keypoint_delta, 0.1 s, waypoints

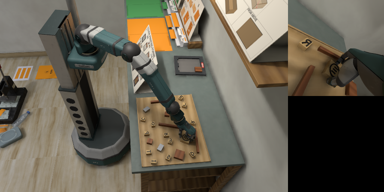R 249 1143 626, -6 99 -12, 88 0 -47, 30, tips 14 15 124, 15 76 125, 6 44 67. Base. Camera 1172, 0 77 63, 100 0 0

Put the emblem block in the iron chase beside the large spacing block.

R487501479544502539508502537t501505499i500494499m500500500 B500500500
